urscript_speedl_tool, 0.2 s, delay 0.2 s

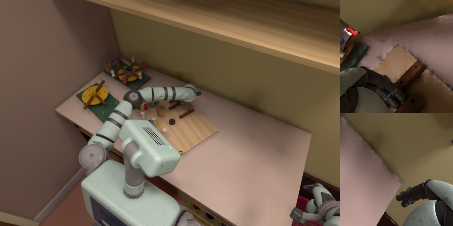R 361 587 126, -1 100 0, 53 0 85, 81, tips 13 -10 103, 18 89 104, 3 90 105. L 32 897 776, 0 100 1, 57 0 -82, 26, tips 12 -19 105, 20 -58 105, 6 -59 105. Base. Camera 919, -2 79 61, 100 3 0

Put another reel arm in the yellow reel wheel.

speedl(in_tool([0.000, 0.000, 0.000, 0.00, 0.00, 0.00]), a=5) # right
rq_move(0) # right
set_thumb([0.000, 0.000, 0.000]) # right
set_index([0.000, 0.000, 0.000]) # right
set_middle([0.000, 0.000, 0.000]) # right
speedl(in_tool([0.000, 0.000, 0.000, 0.00, 0.00, 0.00]), a=5) # left
rq_move(199) # left
set_thumb([0.002, -0.033, -0.003]) # left
set_index([0.000, 0.019, 0.000]) # left
set_middle([0.000, 0.021, 0.000]) # left
set_base([0.000, 0.000, 0.00])
